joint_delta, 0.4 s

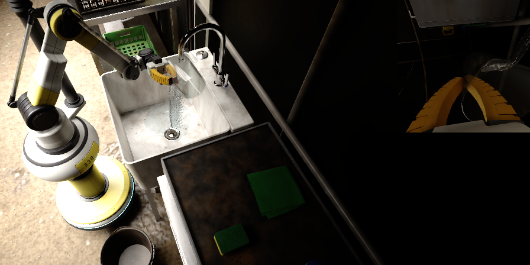R joints -61 37 151 -107 96 82, 474 287 552, 78 -55 30, 60 79 -11, 1. Torso joints 32. Camera 866 -381 1342, -22 51 -83, 92 40 0

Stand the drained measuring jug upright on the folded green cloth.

R511417421437478480499
